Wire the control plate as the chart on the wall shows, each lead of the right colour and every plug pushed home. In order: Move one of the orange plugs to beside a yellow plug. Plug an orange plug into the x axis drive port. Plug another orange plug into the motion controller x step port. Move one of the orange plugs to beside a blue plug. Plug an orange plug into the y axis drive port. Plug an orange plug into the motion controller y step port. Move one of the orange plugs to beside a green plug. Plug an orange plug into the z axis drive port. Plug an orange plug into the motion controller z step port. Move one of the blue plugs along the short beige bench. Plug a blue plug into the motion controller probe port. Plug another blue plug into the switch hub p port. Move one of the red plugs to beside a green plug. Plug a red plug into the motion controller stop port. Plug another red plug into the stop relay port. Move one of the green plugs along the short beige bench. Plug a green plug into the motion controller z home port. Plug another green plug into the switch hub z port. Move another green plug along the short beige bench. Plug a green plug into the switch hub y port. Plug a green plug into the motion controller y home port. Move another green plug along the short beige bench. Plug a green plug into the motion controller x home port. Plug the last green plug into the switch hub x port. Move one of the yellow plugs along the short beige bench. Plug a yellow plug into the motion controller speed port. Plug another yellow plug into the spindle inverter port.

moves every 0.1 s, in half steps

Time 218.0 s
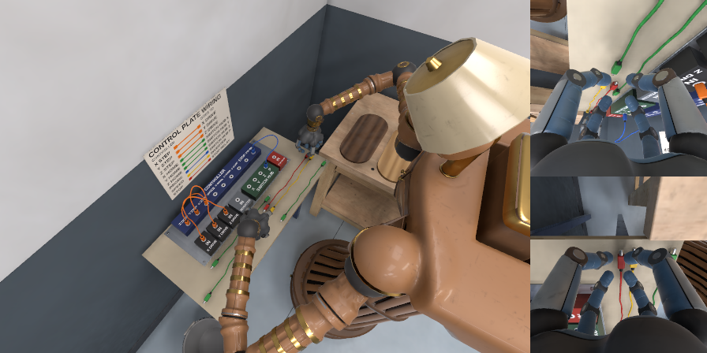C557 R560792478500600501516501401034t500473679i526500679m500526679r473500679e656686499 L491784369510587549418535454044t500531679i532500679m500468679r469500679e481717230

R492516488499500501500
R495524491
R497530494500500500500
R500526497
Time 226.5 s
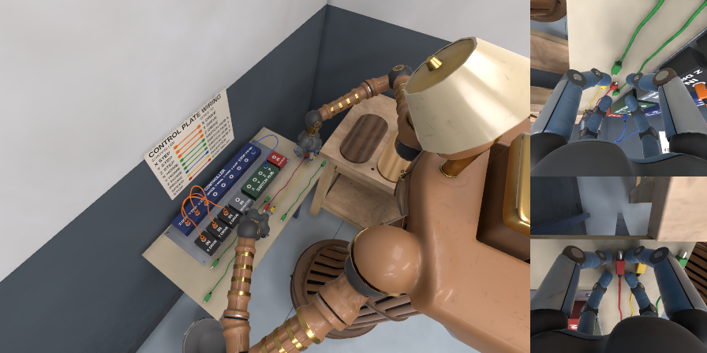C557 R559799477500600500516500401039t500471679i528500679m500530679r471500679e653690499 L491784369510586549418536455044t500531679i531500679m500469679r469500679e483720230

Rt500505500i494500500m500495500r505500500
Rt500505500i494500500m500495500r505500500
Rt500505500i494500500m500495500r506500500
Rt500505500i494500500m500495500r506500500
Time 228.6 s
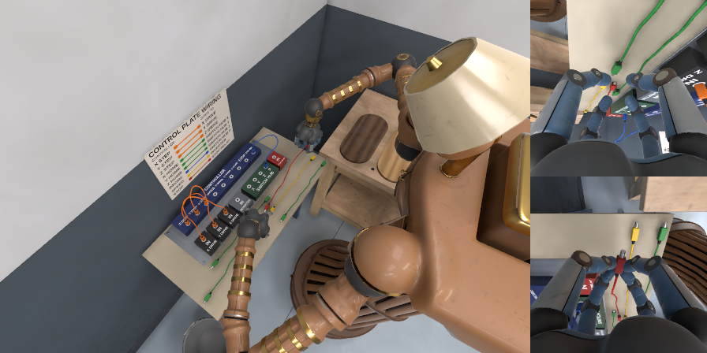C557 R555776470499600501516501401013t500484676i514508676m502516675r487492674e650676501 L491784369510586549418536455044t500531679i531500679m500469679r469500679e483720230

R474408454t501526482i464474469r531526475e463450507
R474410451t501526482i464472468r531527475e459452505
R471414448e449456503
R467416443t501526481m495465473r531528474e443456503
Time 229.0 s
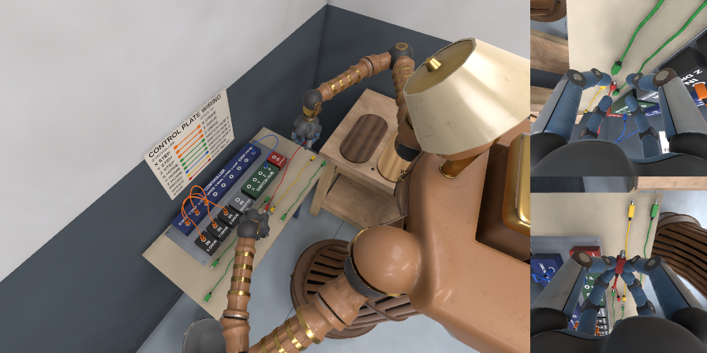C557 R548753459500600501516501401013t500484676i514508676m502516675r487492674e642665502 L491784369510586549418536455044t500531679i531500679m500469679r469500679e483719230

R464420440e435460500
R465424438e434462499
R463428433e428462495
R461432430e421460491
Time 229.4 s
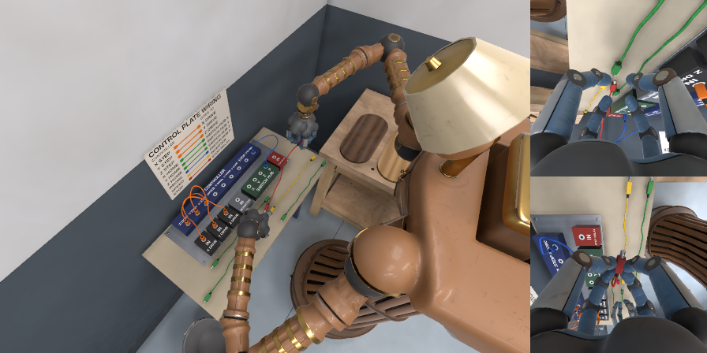C557 R540736446500600501516501401013t500484676i514508676m502516675r487492674e627655501 L491784369510586549418536455044t500531679i531500679m500469679r469500679e483719230

R459438429e417464486
R458442427e413468482
R457446426e412468478
R455450424e411470473
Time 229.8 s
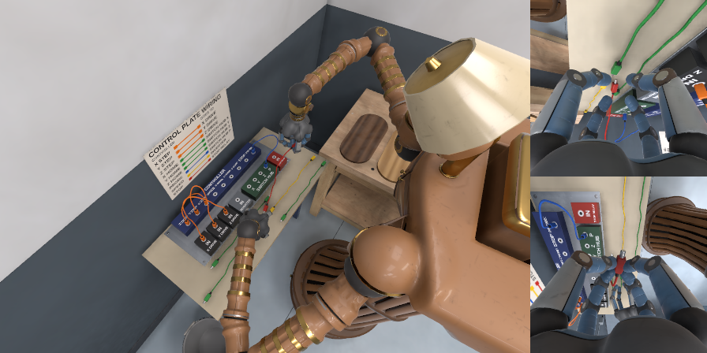C557 R530723430500600501516501401013t500484676i514508676m502516675r487492674e609646497 L491784369510586549418536455044t500531679i531500679m500469679r469500679e483719230

R457454423t501526481m494465473e414472471
R458456427t501526481e419474468
R466462439t501526481e433478469
R474470451t501526481m493465473e449482474
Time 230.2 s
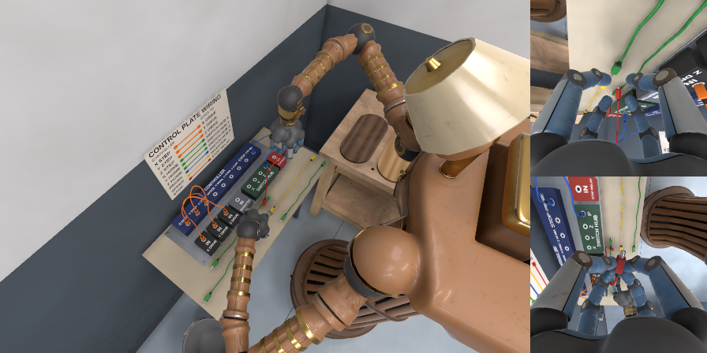C557 R520714414500600501516501401013t500484676i514508676m502516675r487492674e591639490 L491784368510586549418536455044t500531679i531500679m500469679r469500679e483719230

R483480467t501526481
R492488483t501526481
R499494493t502527480
Rt502527480
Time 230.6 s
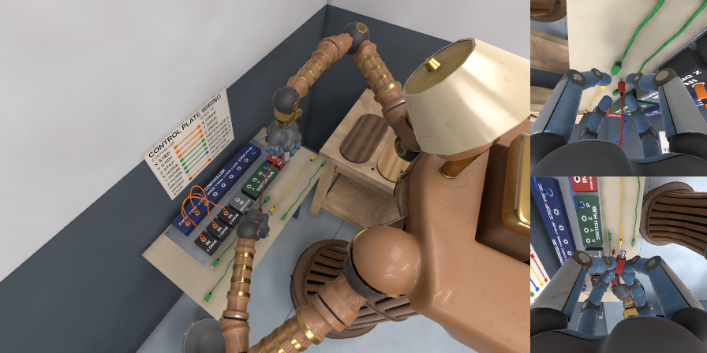C557 R517711409500600500516500401013t500484676i514508676m501517675r487492674e586637487 L491784368510586549418536455044t500531679i531500679m500469679r469500679e483719230

Rt502527480
Rt502527480m493464472
Rt502527480
Rt502527480m492464472
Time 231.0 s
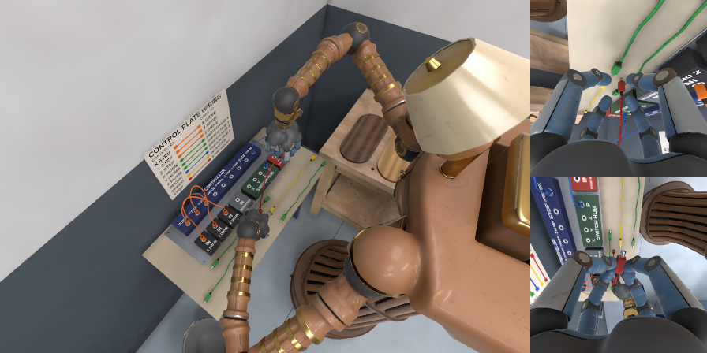C557 R517711409500600500516500401013t500484676i514508676m501517675r487492674e586637487 L491784368510586549418536455044t500531679i531500679m500469679r469500679e483719230

R504500502t502527480
Rt502527480
R504500502t502527480
Rt502527480
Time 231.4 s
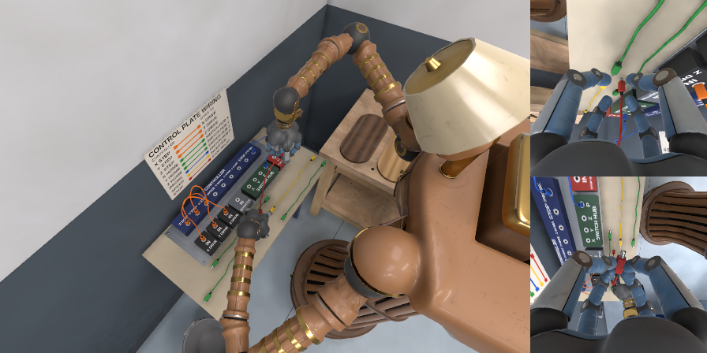C557 R517711409500600500516500401013t500484676i514508676m501517675r487492674e586637487 L491784368510586549418536455044t500531679i531500679m500469679r469500679e483719230

Rt502527480
Rt502527480
Rt502527480 L504504510500496500500
Rt502527480 L506514524499490501500
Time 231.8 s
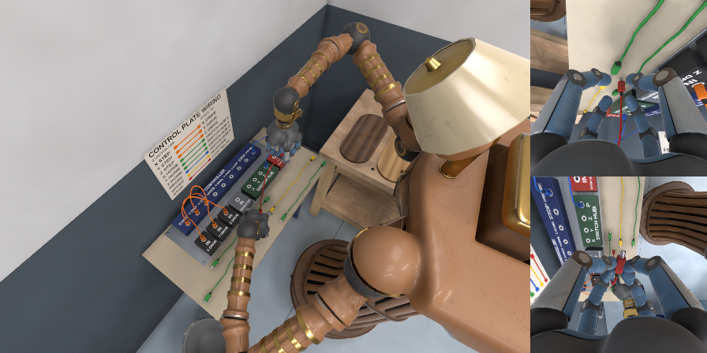C557 R517711409500600500516500401013t500484676i514508676m501517675r487492674e586637487 L491785369510586550419536454044t500531679i531500679m500469679r469500679e483720230

Rt502527480m491464472 L507524540499488501500
Rt502527480 L509528551500486503500
Rt502527480 L508530553500488503500
Rt502527480i464472468 L508528547499492501500
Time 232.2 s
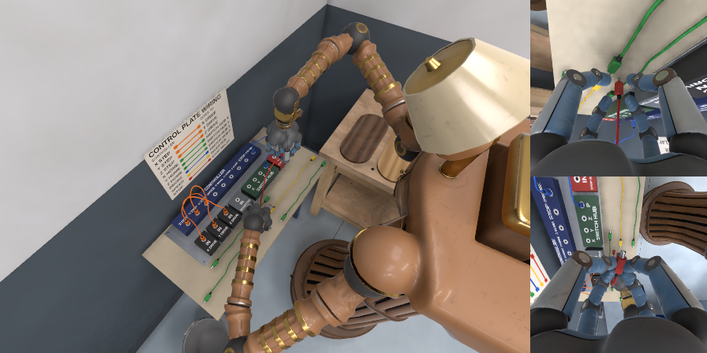C557 R517711409500600500516500401013t500484676i514508676m501517675r487492674e586637487 L492791379505587549423535446044t500531679i531500679m500469679r469500679e482729241

Rt502527480 L507520537
Rt502527479 L506512527501498501500
Rt502527479 L502508514
Rt502527480
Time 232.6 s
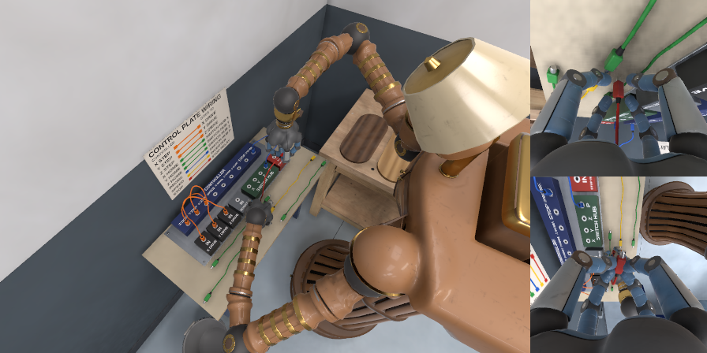C557 R517711409500600500516500401013t500484676i514508676m501517675r487492674e586637487 L493795386503587549424534444044t500531679i531500679m500469679r469500679e481733247

Rt502527480
Rt502527480
Rt502527479
Rt503527479m490464471
Rt503528479 Lt500495500i494500500m500505500r506500500
Rt503528479 L503498500
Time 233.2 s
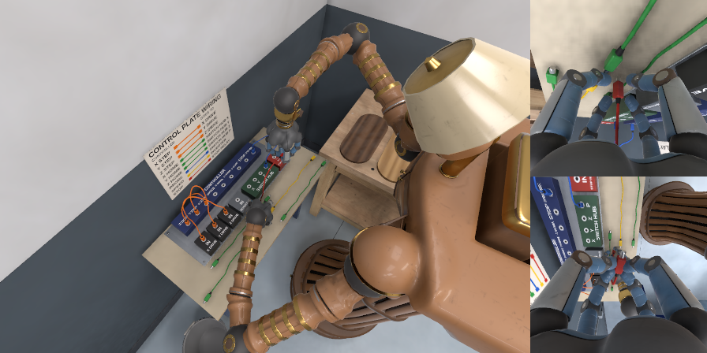C557 R518711409500600500516500401013t500484676i514508676m501517675r487492674e586637487 L493795386503587550424534444043t500531679i531500679m500469679r469500679e481733247

Rt503528480 Lt500495500i494500500m500505500r506500500
Rt503528479 Lt500495500i494500500m500505500r506500500
Rt503528479 Lt500495500i494500500m500505500r506500500
Rt503528479 Lt500495500i494500499m500505500r506500499
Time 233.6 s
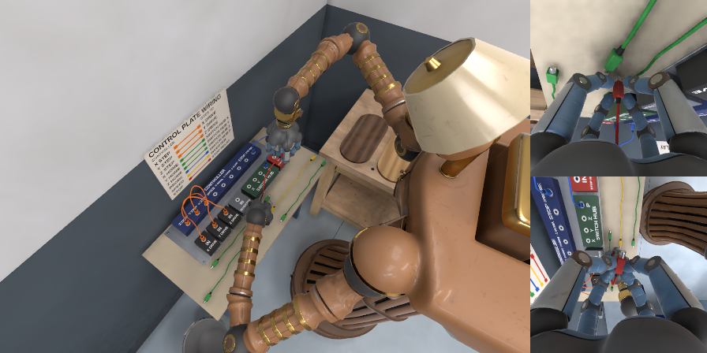C557 R518711409500600500516500401013t500484676i514509676m501517675r487492674e586637487 L493795386503587550424534444029t500523679i523500680m500475679r477500680e481733247

Rt503528479 Lt500495500i494500499m500506500r507500499
Rt503528479 Lt500495500i494500500m500505500r506500500
Rt503528479 Lt500495500i495500500m500506500r505500500
Rt503528479 Lt500495500i500500499m500506500r501500500
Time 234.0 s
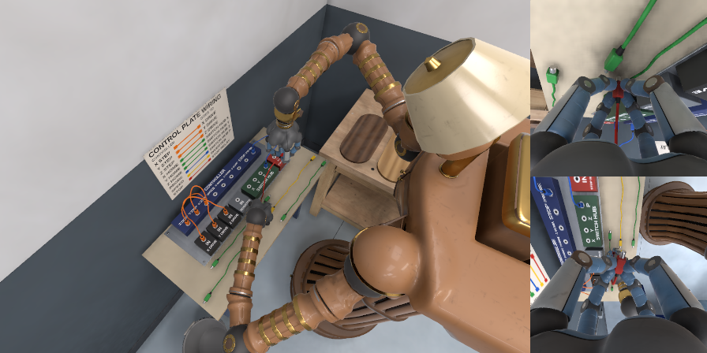C557 R518711409500600500516500401013t500484676i514509676m501517675r487492674e586637487 L493795386503587550424534444018t500518679i518500680m500481680r483500680e481733247

Rt503528479 Lt500499500i497500499m500502499r503500499
Rt503528479 Lt500488493i480500489m500518489r520500488
Rt503528479 Lt500478485i465500477m500533476r535500476
Rt503528479m489464471 Lt500478485i466500476r534500476
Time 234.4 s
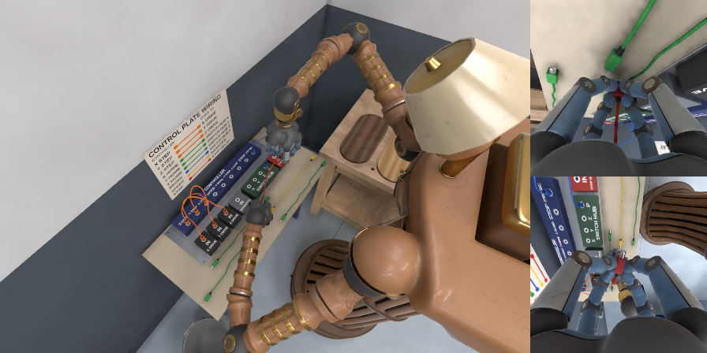C557 R517711409500600500516500401013t500484676i514509676m501517675r487492674e586637487 L493795386503587550424534444010t500514678i515500679m500485678r486501678e481733247

Rt503528479 Lm500529479r531499478
Rt503528479 Lt500480487i466499475m500530479r531498478
Rt503528479 Lt500482488i467499477m500528481r528498480
Rt503528479
Rt503528479
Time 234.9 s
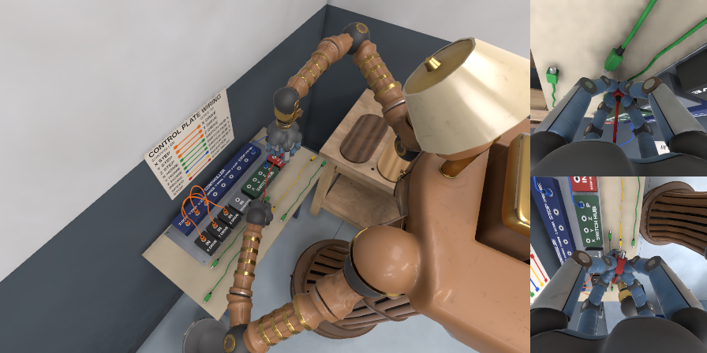C557 R518711409500600500516500401013t500484676i513509675m501517675r487492674e586637487 L493795386503587550424534444008t500513677i515500678m500486677r488501677e481733247

R503508500497500503500t503528479 L501492499
R506524503493500504500t503528479 L500482497
R508550506490500507500t503528479 L499464493
R508580509484500512500t503528479e538574536 L498444491500504500500
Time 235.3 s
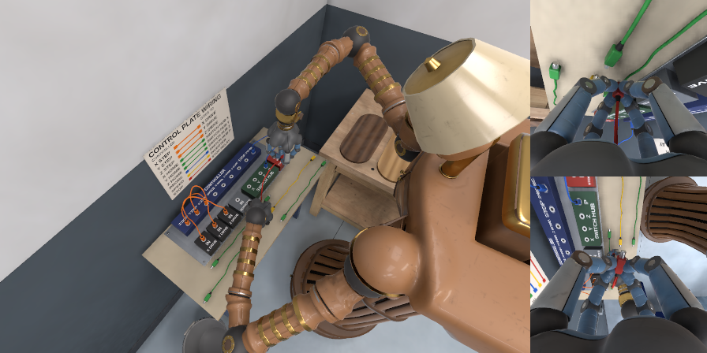C557 R518717410497600495516496401013t500484676i513509675m501517675r487492674e589644491 L493791385503587550424534444009t500514677i515500679m500485678r487500678e480731247

R508596509479500516500t503528478m489463470e555590542 L499428493500510500500
R510602507479500516500t503528478e558604539 L505422493500518500500t500478485i463501472m500533476r534499475
R508604506479502516500t503528478e558612531 L509418495500522500500t500475482i459501467m500536471r538499470
R506604503479502516500t503528478e558614522 L510416499499524499500t500472480i456501463m500540468r542499466
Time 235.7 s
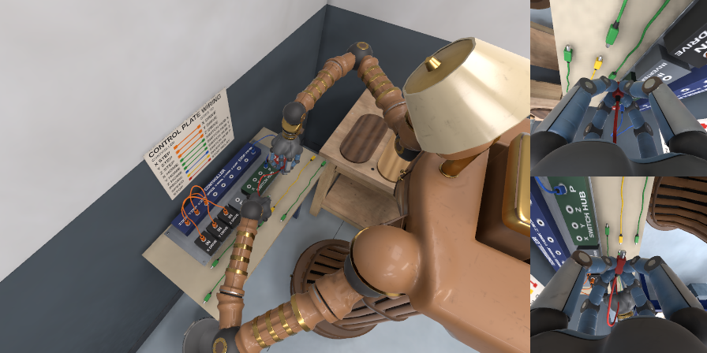C557 R518737411488598482517484403013t500484676i513509675m501517675r487492674e601665499 L493776383507587549419534452010t500514677i515500679m500485678r486500678e474720246

R504604499481500515500t503528478e557608515 L513416502500526497500
R502604496482500513500t503528479 L517418506501526499500
R499604493485500514500t503528479 L517418509501524499500
R496602490487500512500t503528479 L518418514500522500500
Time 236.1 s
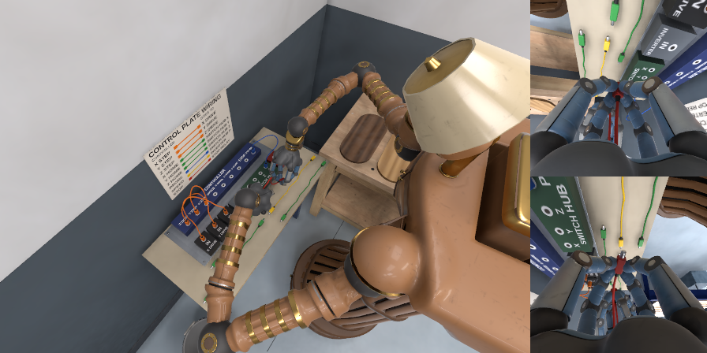C557 R518763410477592467520471406013t500484675i513509675m501517675r487492674e613689501 L496756384518587547411535469009t500514677i515500679m500485678r486500678e467707250

R492602488488502511500t504528479e529590487 L521420514499522499500
R491600484490502509500t504528479e519582482 L522420515500522497500
R491592484493502507500t504528479e511572482 L521420516501520499500
R493578487496500504500t504528479m488463470 L519426515501518499500
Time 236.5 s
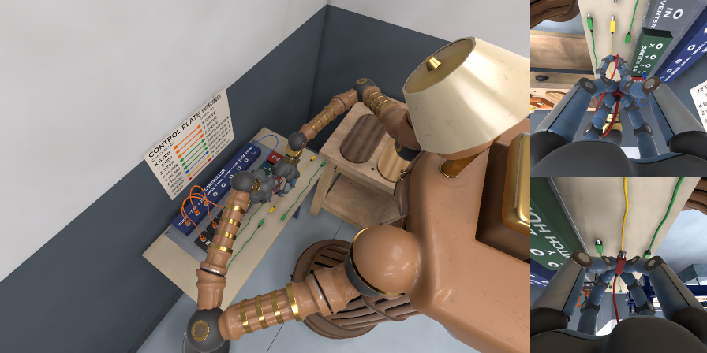C557 R515785406472587460521464409013t500484675i513509675m501517675r487492674e617707497 L501738388525587543408535484009t500514677i515500679m500485678r486500678e462696258

R496558490t504528479 L516440512501514499500t500472479i457500464m500541466r542500465
R499536493t504529479 L514458509500510500500
R500518497t504529479 L508476506499506499500t500474481i459500467m500538469r540500468
R500506497t504529478 Lt500479486i466500475m499531477r533500476e497494506
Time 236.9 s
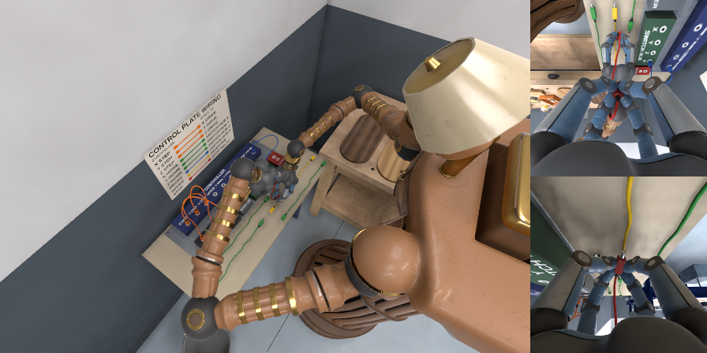C557 R515794405471586459522464409013t500484676i513509675m500517675r487492674e617713495 L504728390529587540407535491009t500514677i515500679m501485678r486500678e460691263

Rt504529478i464472469 L500498497501500499500t500480487i468500477m499530479r531500478
Rt504529478
Rt504529478
Rt504529478
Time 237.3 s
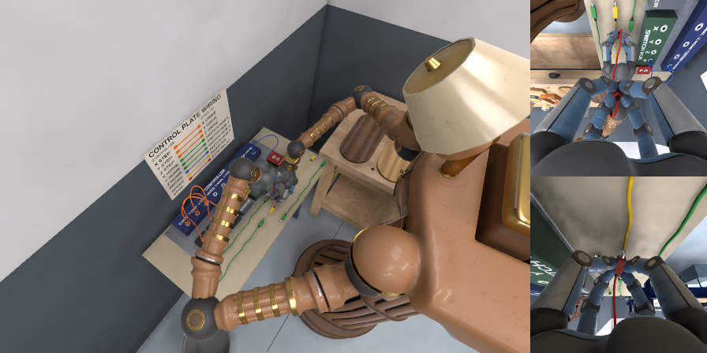C557 R514794405471586459522464409013t500484676i513509675m500517675r487492674e617713495 L503728390529587541407536491010t500514677i515500679m500485678r486500678e460691263

Rt504529478 L503498500
Rt504529478
Rt504529478
Rt504529478
Rt504529478i465472469
Rt504529478m488463469
Rt503522484i471478477m495469477r526522481
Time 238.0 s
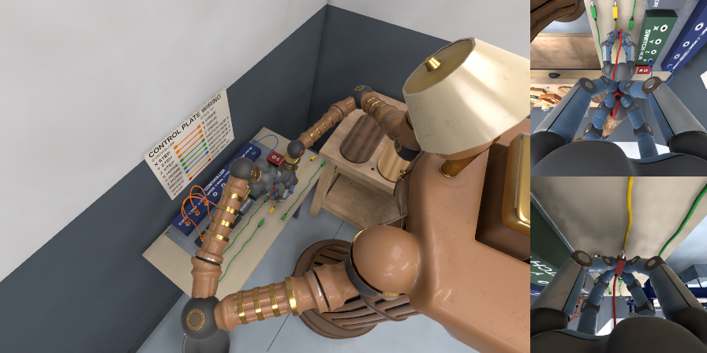C557 R514794405471586459522464409013t500484676i513509675m500517675r487492674e617713495 L503728390529587541407536491010t500514677i515500679m500485678r486500678e460691263

Rt501508495i488493493m496489494r510506494
Rt500499500i500501500m499500500r499500500
R500500497t500499500i501500500m499501500
Rt500499500i501499500m499501500r498501500
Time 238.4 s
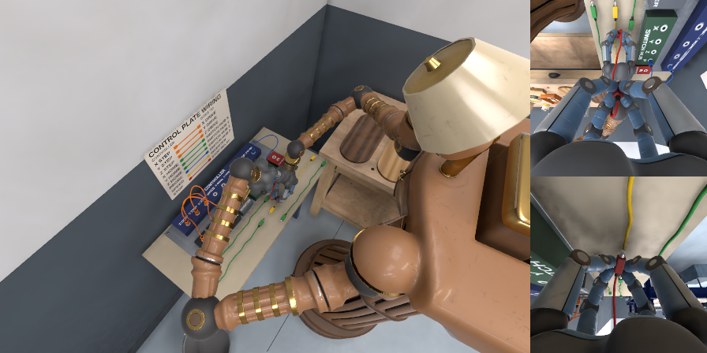C557 R514795405471586459522464409019t500481677i516510676m501519676r485490674e617713495 L503728390529587541407536491010t500514677i515500679m500485678r486500678e460691263

R501498499t500499499i502499499m500501499r498501500
Rt500494500i507497500m499506500r492503501
Rt500489501i515495501m499512501r485505503
Rt500488502i515492502m499513503r485508504
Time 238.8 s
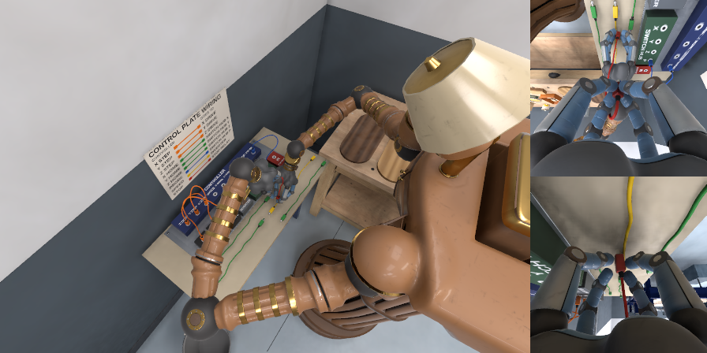C557 R514794405471587459522464409030t500475677i522507676m500524676r478493675e617713495 L503728390529587541407536491010t500514677i515500679m500485678r486500678e460691263

Rt500494502i509494502m500507503r491506503
Ri503496502
Rr499502501
hold
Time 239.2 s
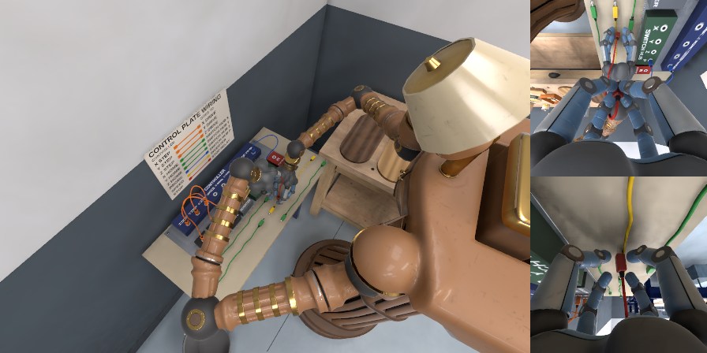C557 R514794405471587459522464409043t500469679i531501679m500531679r469499679e617713495 L503728390529587541407536491010t500514677i515500679m500485678r486500678e460691263

hold
hold
hold
R501498499503492500500
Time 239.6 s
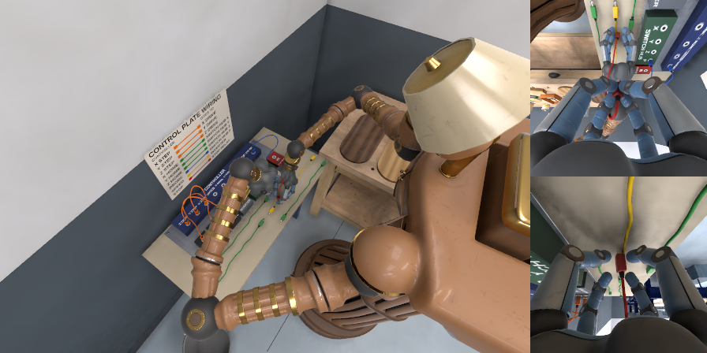C557 R514794405471587459522464409043t500469679i531501679m500531679r469500679e617713495 L503728390529587541407536491010t500514677i515500679m500485678r486500678e460691263

R503498500507480499500
R504500502510472496500
R504500502512468495500
R504498502513466496500
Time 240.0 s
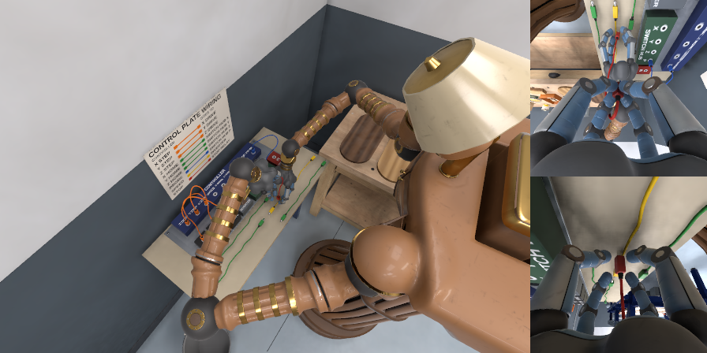C557 R515795405482590461541471414043t500469679i531501679m500531679r469500679e608707496 L503728390529587541407536491010t500514677i515500679m500485678r486500678e460691263

R506498500513468499500
R506498500510474499500
R504498499507482499500
R503498500
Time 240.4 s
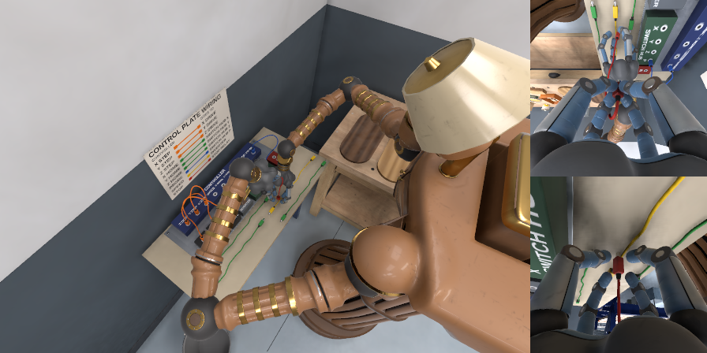C557 R516795406490593464555476420043t500469679i531501679m500531679r469500679e601701496 L503728390529587541407536491010t500514677i515500679m500485678r486500678e460691263

hold
R501498499500500500500
hold
Rt500502500i497499500m500497500r503500500
Rt500505500i495499500m500495500r505500500
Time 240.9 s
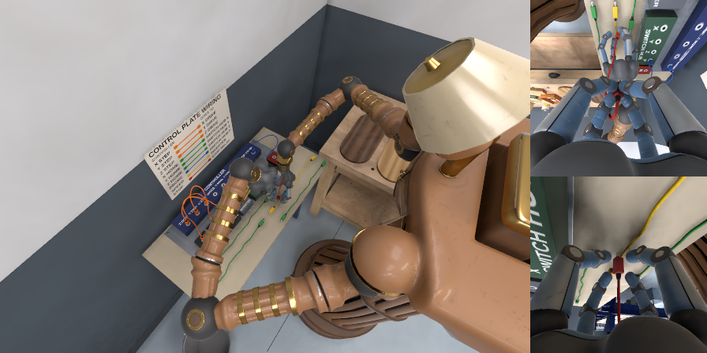C557 R516795406490593464555476420041t500470679i530500679m500530679r470500679e600701496 L503728390529587541407536491010t500514677i515500679m500485678r486500678e460691263

Ri495500500m500495500r505500500
Rt500505500i495500500m500495500r505500500
Rt500505500i495500500m500495500r505500500
Rt500505500i495500500m500495500r505500500
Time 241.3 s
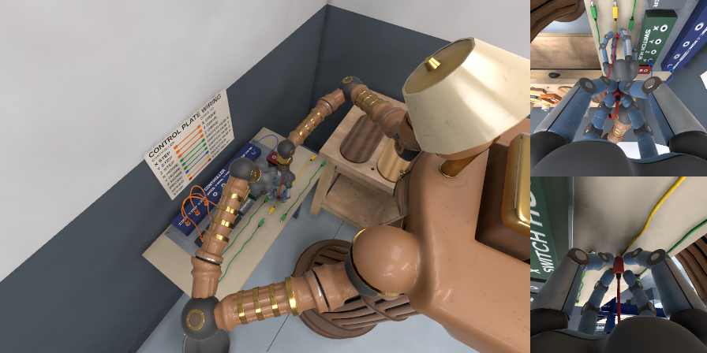C557 R516795406490593464555476420028t500477679i524500679m500524679r476500679e600701496 L503728390529587541407536491010t500514677i515500679m500485678r486500678e460691263

Rt500505500i494500500m500494500r505500500
Rt500505500i494500500m500494500r506500500
Rt500505500i494500500m500494500r506500500
Rt500505500i494500499m500494499r506500499
